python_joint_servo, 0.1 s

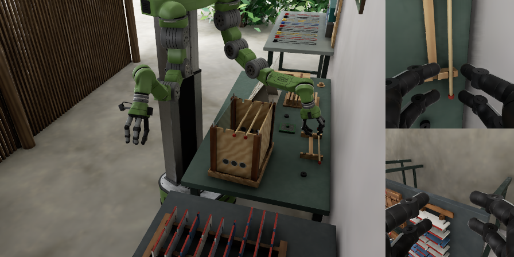R joints 62 -8 67 75 138 122 -42, 330 -666 353, 27 -51 -82, -39 72 -57, 46, tips 18 -31 147, 18 31 147, -18 31 147, -18 -31 147. L joints -9 28 27 41 138 99 4, 689 153 141, 27 17 -95, 86 40 32, 23, tips 18 20 147, 18 -19 147, -18 -19 147, -18 19 147. Torso joints 731. Base. Camera 1261 -1273 1085, -60 59 -54, 72 69 -4
right.servo_j([1.082, -0.138, 1.168, 1.303, 2.403, 2.135, -0.740])
right.gripper.move(0.046)
right.move_thumb(0.018, -0.031, 0.147)
right.move_index(0.018, 0.031, 0.147)
right.move_middle(-0.018, 0.031, 0.147)
right.move_ring(-0.018, -0.031, 0.147)
left.servo_j([-0.156, 0.492, 0.476, 0.711, 2.405, 1.720, 0.072])
left.gripper.move(0.023)
left.move_thumb(0.018, 0.020, 0.147)
left.move_index(0.018, -0.019, 0.147)
left.move_middle(-0.018, -0.019, 0.147)
left.move_ring(-0.018, 0.019, 0.147)
torso.move(0.731)
base.move(0.000, 0.000, 0.000)

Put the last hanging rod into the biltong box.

left.servo_j([-0.090, 0.426, 0.420, 0.771, 2.469, 1.530, 0.130])
left.move_middle(-0.018, -0.020, 0.147)
